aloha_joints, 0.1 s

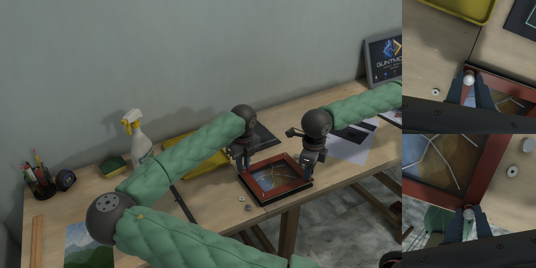R joints 89 37 -86 129 91 -93 -120, 551 -38 56, 0 0 -100, 53 -85 0, 20. L joints 95 44 -93 115 93 -89 76, 693 133 56, 0 0 -100, 10 -100 0, 20. Torso joints 448. Camera -35 563 844, 75 -29 -60, -42 -90 -9
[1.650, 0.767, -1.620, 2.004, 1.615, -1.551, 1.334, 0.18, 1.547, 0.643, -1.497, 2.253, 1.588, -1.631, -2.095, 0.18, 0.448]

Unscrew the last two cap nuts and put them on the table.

[1.658, 0.766, -1.629, 2.002, 1.622, -1.546, 1.833, 0.00, 1.540, 0.643, -1.487, 2.251, 1.593, -1.636, -2.599, 0.00, 0.447]
